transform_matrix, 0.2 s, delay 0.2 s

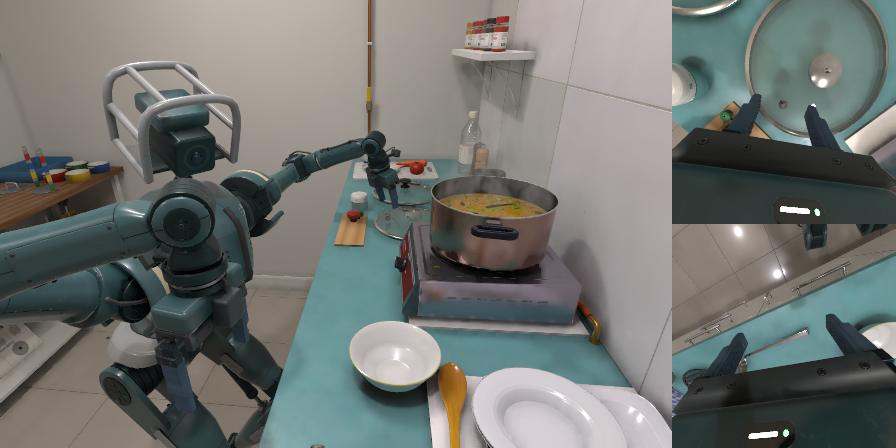R 325 -347 1046, 0 0 -100, 0 100 0, 110. L 362 547 935, 19 23 -95, 75 -66 -1, 62. Base. Camera 603 -660 1411, -30 86 -41, 95 32 -3
right matrix: -1.000 0.000 0.000 0.325 0.000 1.000 0.000 -0.347 0.000 0.000 -1.000 1.046; gripper: 0.110
left matrix: 0.631 0.752 0.190 0.362 0.717 -0.659 0.228 0.547 0.297 -0.008 -0.955 0.935; gripper: 0.062
base: 0.000 0.000 0.000

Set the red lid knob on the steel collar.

left matrix: 0.478 0.858 0.188 0.271 0.795 -0.514 0.324 0.529 0.374 -0.006 -0.927 0.937; gripper: 0.059
